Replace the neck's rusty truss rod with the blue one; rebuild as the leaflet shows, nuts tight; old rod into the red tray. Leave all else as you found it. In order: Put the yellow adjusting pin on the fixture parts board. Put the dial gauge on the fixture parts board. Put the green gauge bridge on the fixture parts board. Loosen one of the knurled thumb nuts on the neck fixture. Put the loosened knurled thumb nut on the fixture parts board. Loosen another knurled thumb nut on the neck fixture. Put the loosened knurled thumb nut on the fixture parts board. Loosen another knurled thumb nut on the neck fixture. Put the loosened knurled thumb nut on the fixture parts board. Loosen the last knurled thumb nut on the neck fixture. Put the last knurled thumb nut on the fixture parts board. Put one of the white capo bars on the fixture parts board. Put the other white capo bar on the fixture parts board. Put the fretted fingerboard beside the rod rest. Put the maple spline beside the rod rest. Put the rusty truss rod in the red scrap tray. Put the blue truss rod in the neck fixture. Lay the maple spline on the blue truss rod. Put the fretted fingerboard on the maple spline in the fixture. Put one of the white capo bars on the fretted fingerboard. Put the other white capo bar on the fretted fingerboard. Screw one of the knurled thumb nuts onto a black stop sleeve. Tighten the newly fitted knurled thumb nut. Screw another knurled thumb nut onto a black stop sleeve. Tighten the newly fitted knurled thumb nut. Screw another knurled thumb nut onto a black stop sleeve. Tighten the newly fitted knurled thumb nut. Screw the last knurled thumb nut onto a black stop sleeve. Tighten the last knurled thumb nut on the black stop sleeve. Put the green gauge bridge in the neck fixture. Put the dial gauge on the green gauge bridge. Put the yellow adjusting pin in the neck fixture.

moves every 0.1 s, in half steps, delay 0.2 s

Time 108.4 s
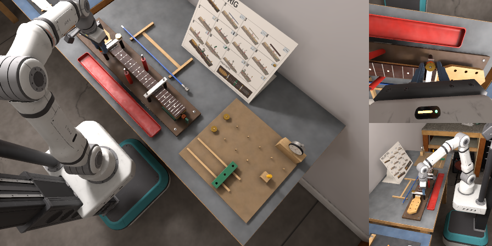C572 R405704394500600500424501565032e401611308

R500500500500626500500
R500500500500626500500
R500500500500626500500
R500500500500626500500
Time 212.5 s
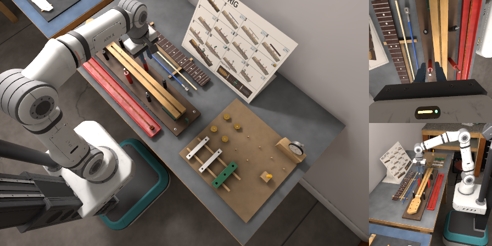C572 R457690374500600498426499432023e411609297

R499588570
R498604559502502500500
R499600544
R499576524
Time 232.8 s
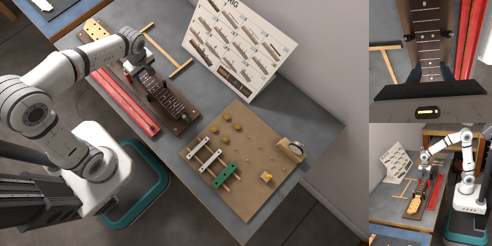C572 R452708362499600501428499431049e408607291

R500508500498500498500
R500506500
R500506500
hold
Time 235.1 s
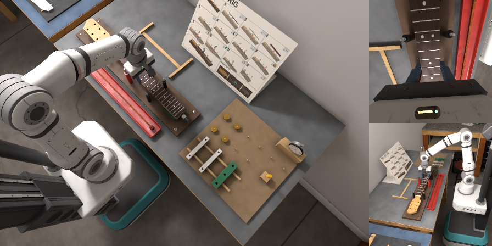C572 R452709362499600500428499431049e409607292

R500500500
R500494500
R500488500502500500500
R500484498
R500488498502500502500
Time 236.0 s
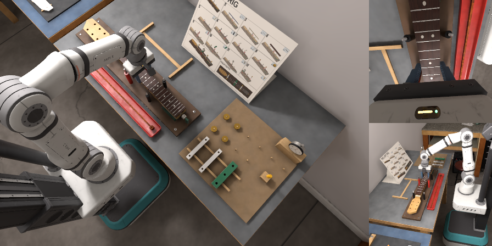C572 R452707362498600501428499431049e408607291

R500506500
R500508500
R500508500
R500508500
R498508500
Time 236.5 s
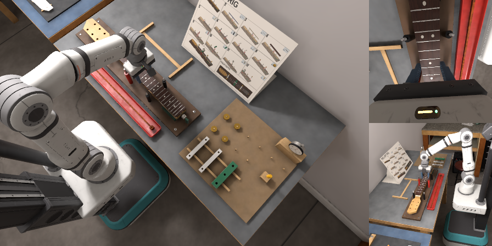C572 R452708362498600501428499431049e408607291

R498506500498500498500
R498506500
hold
R500506500
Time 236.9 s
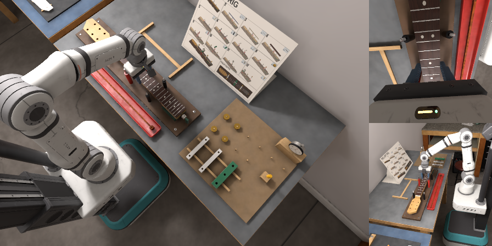C572 R452709362499600500428499431049e409607292

hold
hold
hold
R500500500
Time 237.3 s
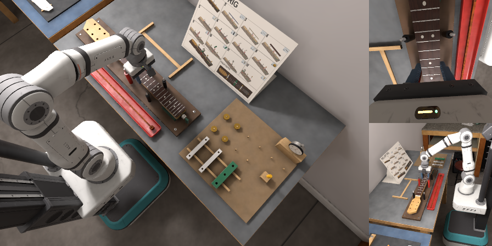C572 R452709362499600500428499431049e409607292

R500494500
R500488500502500502500
R500484500
R500488500502500502500
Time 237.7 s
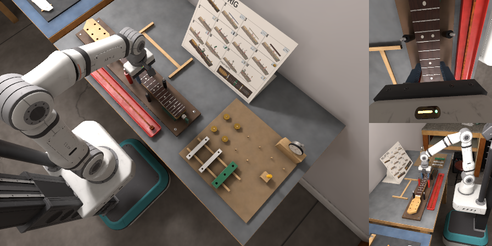C572 R452709362499600500428499431049e409608292

hold
hold
R500502498
R500506498
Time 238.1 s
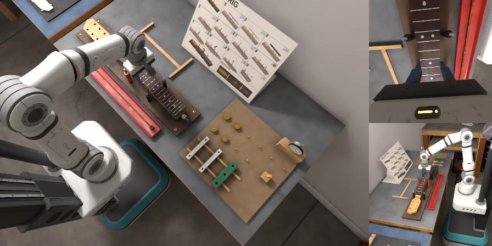C572 R452707362498600501428499431049e408607291

R500508500
R500508500
R500508500
R498508500498500498500
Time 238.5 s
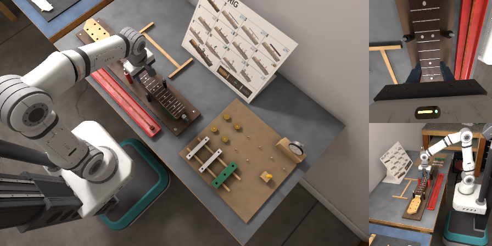C572 R452708362498600501428499431049e408607291

R500506500
R500504500
hold
hold
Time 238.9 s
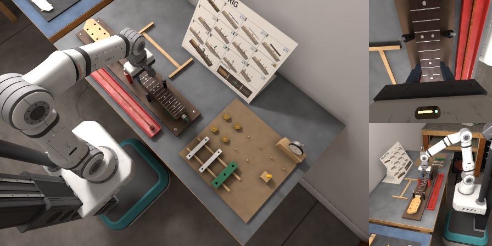C572 R452710362499600500428499431049e409608292

R500502500498500498512
R500500500
R500500500500500500500
hold
hold
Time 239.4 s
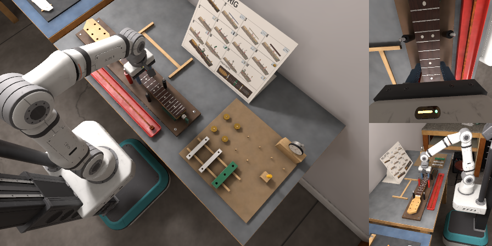C572 R452710362499600499428499431055e409608292

hold
R500484500
R504466496500496500500
R518452476500484500500
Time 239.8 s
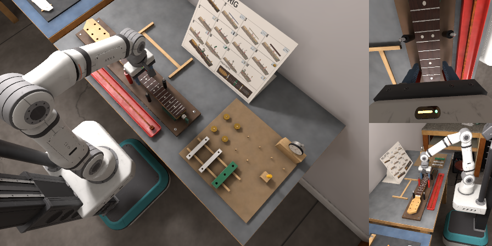C572 R452710362499600500428499431061e409608292

R537450450500470500470
R558464421500452500500
R572482402500440498500
R581502391500434498500
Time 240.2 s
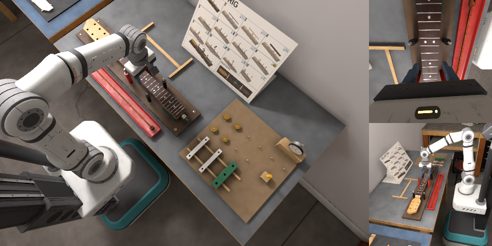C572 R455702357499600500436499423061e407607287

R582512387500432498500
R583520389498430498500
R583522389498430498500
R583522389498432498500
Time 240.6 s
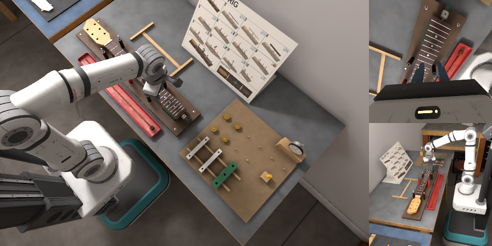C572 R471700336499600501475501403031e405606282

R583522389498432498500
R583524389498432498500
R583528391498432498500
R576534397498438498500
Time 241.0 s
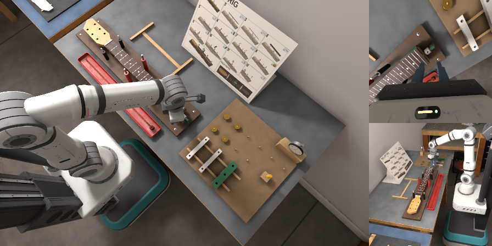C572 R488705314499600501524501403031e410607281

R567538412498446498500
R546540441498462498500
R525534469498480498500
R507522489
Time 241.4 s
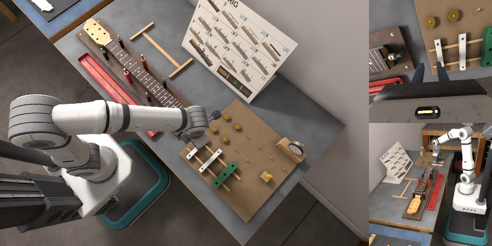C572 R503711294499600500563501422031e422609281

R502508496500498500500
hold
hold
R500510500
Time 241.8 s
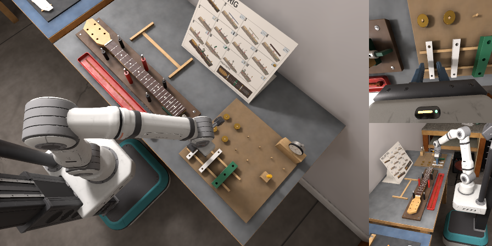C572 R506716289499600500570500428031e427610280

R500518500
R500524500
R502520500
R502516500
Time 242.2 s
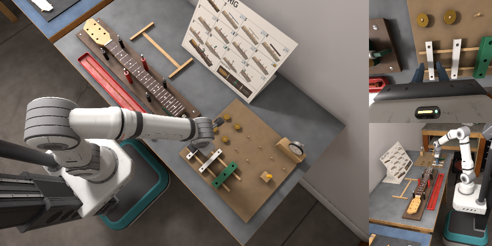C572 R506718289499600500570501428031e428610280

R500510500
hold
hold
R500500500500500500469
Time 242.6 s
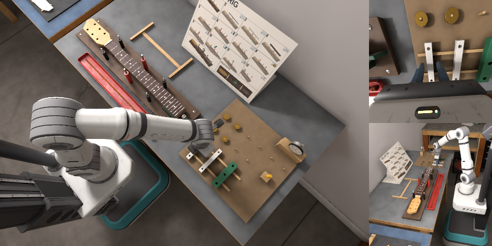C572 R506721289499600500570501428031e430611281

hold
hold
hold
R500500500
hold
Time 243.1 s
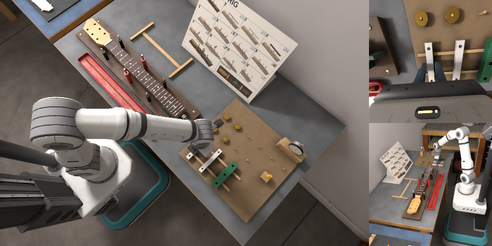C572 R506721289499600500570501428018e430611281

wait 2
R500486500
R497470506
R477452527
R455446553
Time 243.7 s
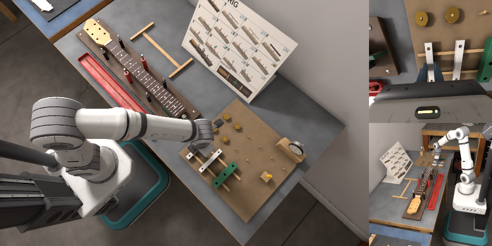C572 R506721289499600500570501428015e429611281

R436446579
R424454595
R416460601
R414464602
